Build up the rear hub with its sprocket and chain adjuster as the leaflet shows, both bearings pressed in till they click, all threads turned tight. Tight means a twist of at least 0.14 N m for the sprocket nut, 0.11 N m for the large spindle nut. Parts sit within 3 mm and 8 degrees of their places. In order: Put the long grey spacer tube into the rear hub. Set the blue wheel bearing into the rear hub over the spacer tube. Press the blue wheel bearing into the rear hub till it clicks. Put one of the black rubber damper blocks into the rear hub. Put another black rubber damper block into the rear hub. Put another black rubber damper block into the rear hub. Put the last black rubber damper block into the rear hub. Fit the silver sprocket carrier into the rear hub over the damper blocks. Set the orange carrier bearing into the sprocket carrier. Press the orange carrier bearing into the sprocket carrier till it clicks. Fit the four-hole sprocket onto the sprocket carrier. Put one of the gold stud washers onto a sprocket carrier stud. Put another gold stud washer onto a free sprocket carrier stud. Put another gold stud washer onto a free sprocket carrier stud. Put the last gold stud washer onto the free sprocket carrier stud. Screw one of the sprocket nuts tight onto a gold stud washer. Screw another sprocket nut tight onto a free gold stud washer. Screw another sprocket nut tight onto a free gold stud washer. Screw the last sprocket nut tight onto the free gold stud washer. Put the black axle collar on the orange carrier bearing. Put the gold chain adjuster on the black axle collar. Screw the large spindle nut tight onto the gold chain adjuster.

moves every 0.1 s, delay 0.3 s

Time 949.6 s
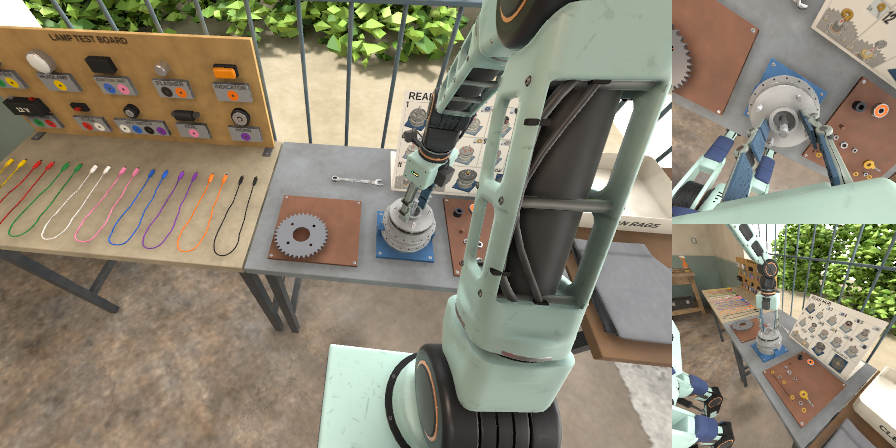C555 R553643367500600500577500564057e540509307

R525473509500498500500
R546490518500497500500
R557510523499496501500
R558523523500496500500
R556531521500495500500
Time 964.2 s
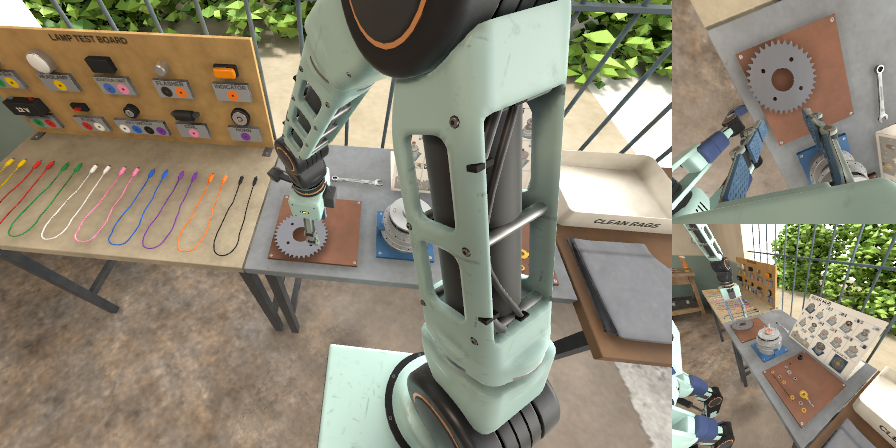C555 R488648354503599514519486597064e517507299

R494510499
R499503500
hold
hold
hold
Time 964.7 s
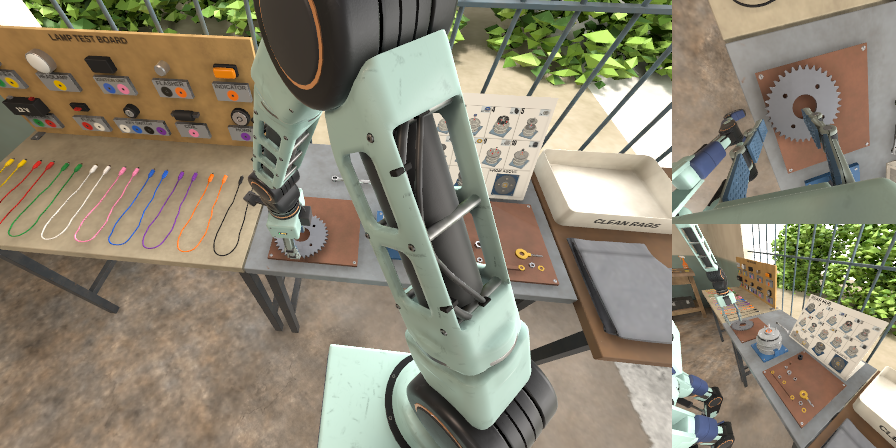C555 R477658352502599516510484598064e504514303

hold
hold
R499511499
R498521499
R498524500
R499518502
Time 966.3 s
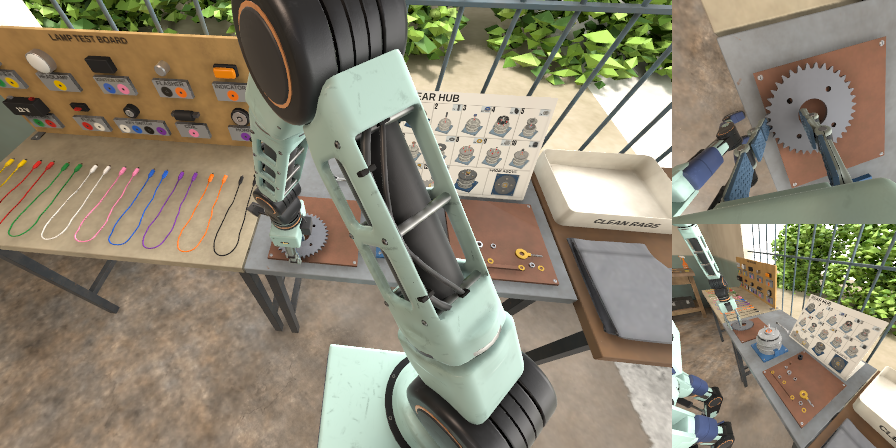C555 R476668352501599516510484598054e499520308

hold
hold
hold
hold
R500488500500501500500
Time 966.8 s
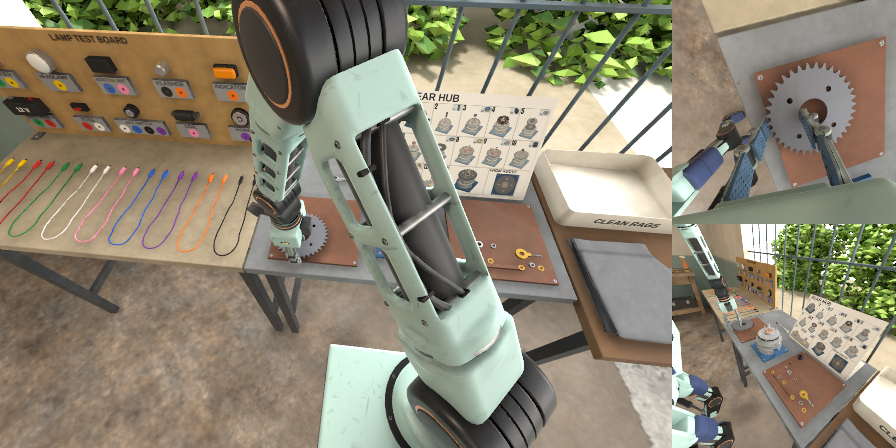C555 R476668352501599516510484598054e499520308

R502475500500502500500
R509458503502506500500
R518448502502511500500
R529446504501514500500
R540451505501516500500
R549459506501518500500
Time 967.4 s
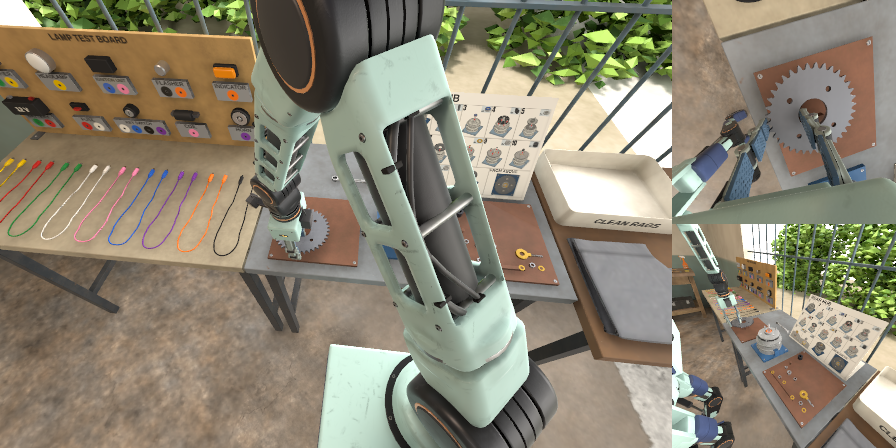C555 R478659352503599515514485598054e505514303

R554463506501520499500
R557470506501520499500
R559475508501519499500
R561481508501519499500
R561485507501518499500
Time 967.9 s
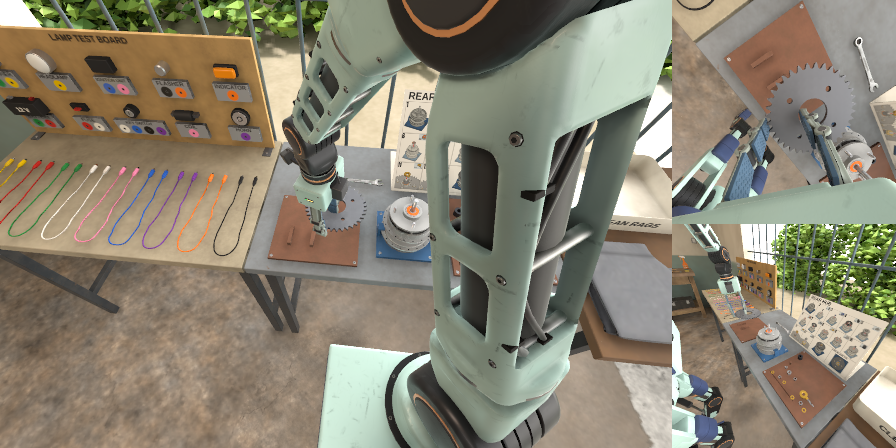C555 R503633355507599514547485587054e525501287

R557492506501515499500
R550499506501512498500
R534506505501508498500
R519510503501504498500e497503510
R508506501501502498500e495502506
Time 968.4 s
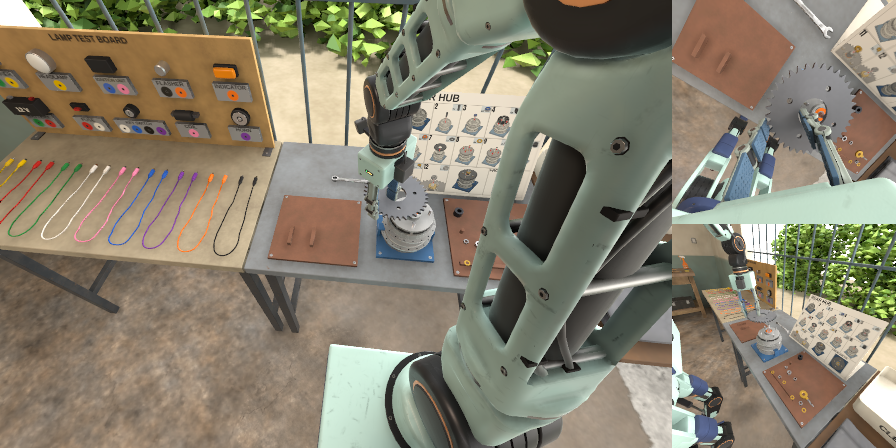C555 R535626359510599510572485567054e533499285

R502501500
hold
hold
hold
hold
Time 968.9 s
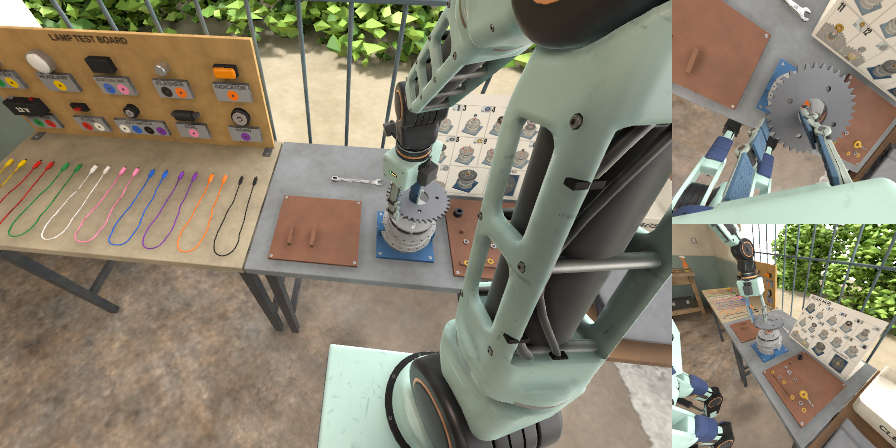C555 R543630360512599510577484562054e532500288

hold
R499507500502500499500
R499517500
R499520499
R500517499
R500509499
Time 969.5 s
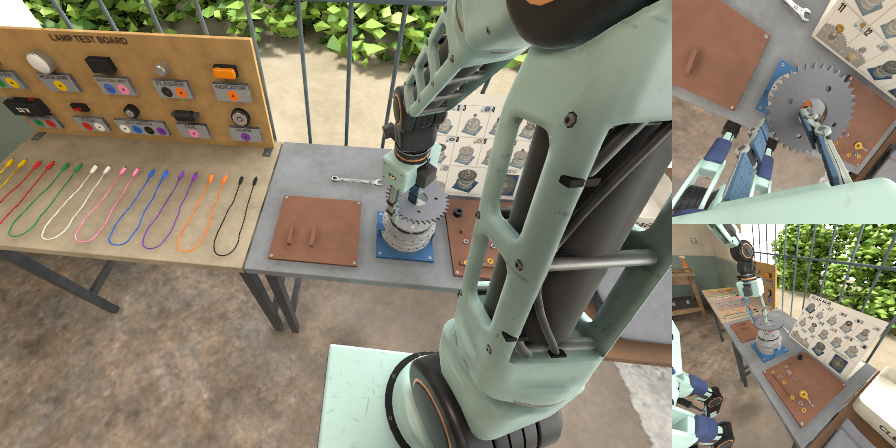C555 R542634360512599511576484562054e531501291

hold
hold
hold
hold
hold
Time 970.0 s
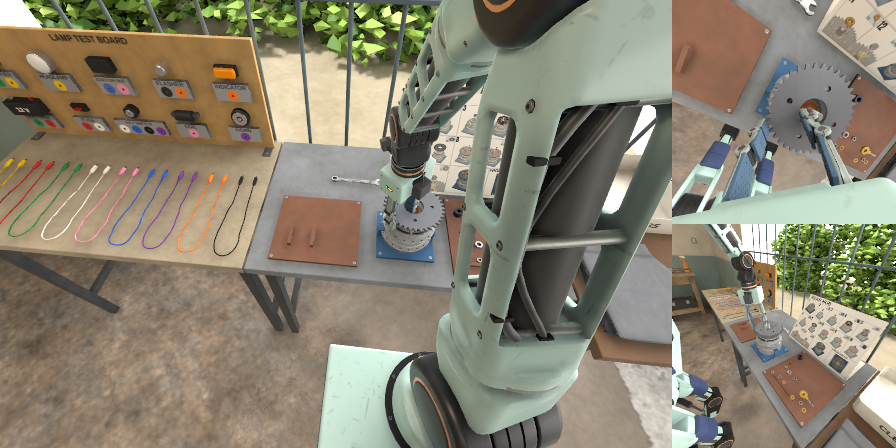C555 R542639360512599511576484562054e531503294

hold
R501499500501501499500
R501500500
R500502500
R500503500
R500504500
R500503500
R500503500
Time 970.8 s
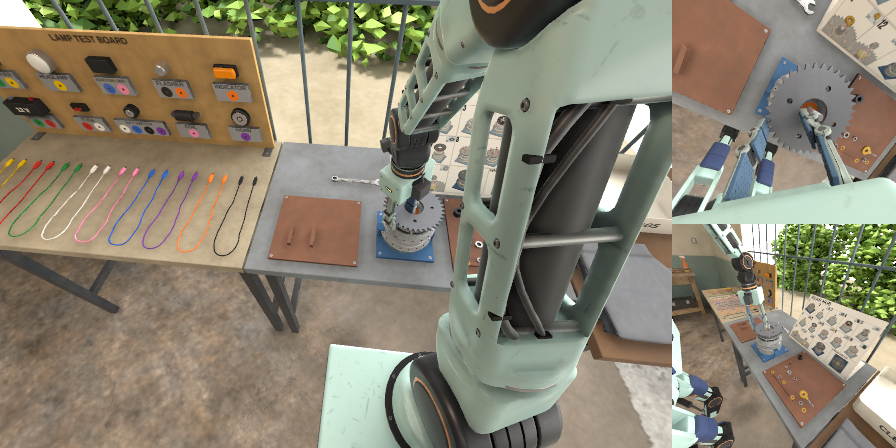C555 R542640360513599511577483562054e530503296

R500503500
hold
R500498499
hold
hold
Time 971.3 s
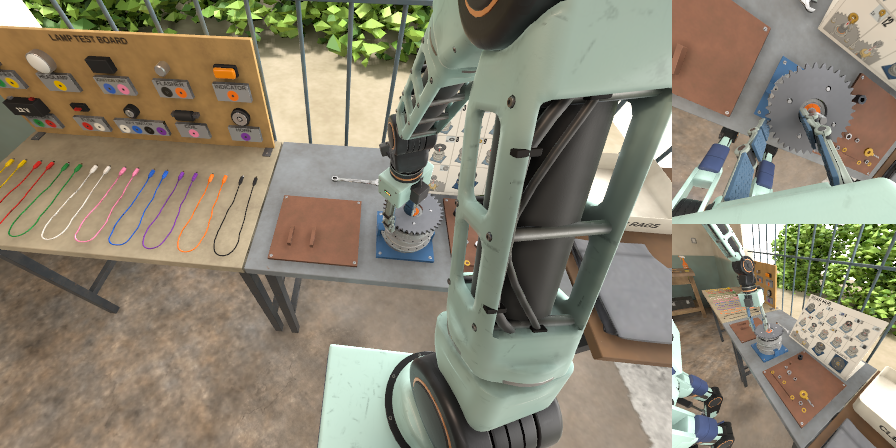C555 R542643360513599511577483561054e530504298

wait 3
R500500500500500500510
R500500500500500500505
hold
R500500500500500499500
hold
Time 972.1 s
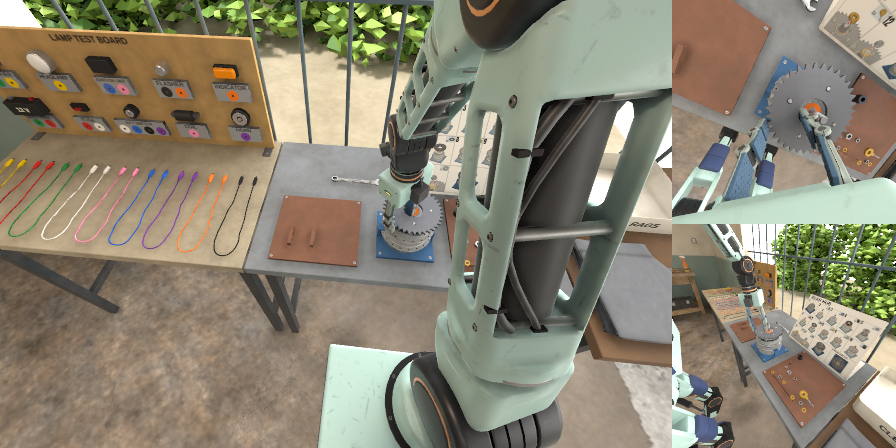C555 R542643360512599511577484562054e530504298

hold
hold
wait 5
R499488499
R498474498
R501463496500498501500
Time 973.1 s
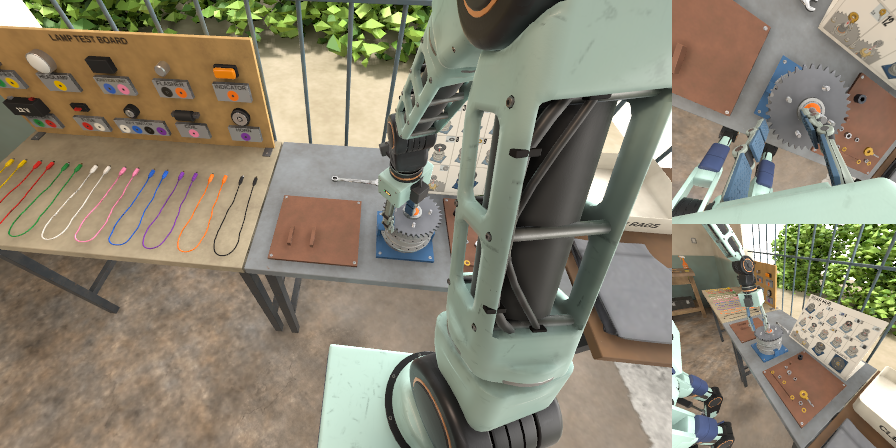C555 R542642360513599511577483562059e530504298

R508460495499496501468
R528470490498491501500
R549485485497485502500
R559502482497481503500
R560514483497479503500
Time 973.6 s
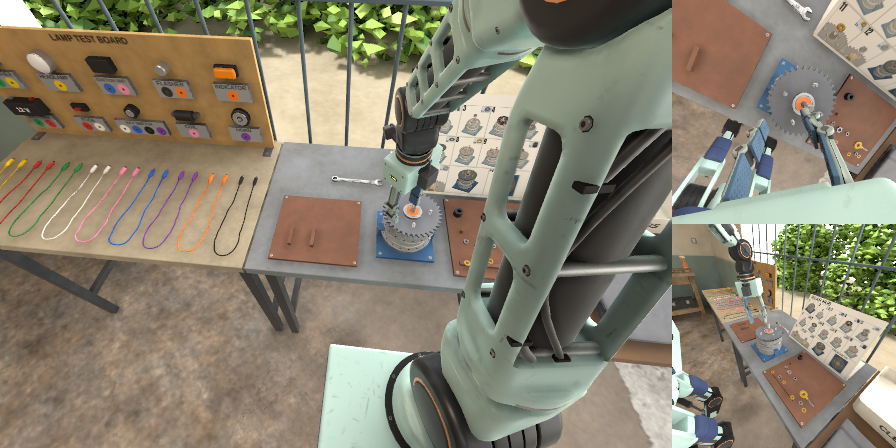C555 R545626358511599511574484565057e535498283

R557525484496477502500
R554533485496477501500
R547542487496477501500
R539548489496478501500
R528551491497481500500
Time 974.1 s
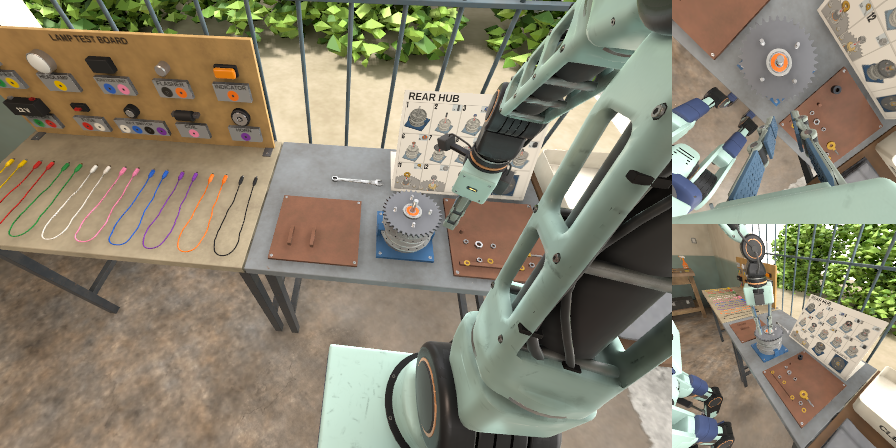C555 R575632349503600507546493589027e547501290

R518548494498485500500
R509538497498490499500
R504527500499494499500
R500513500500497499500
hold
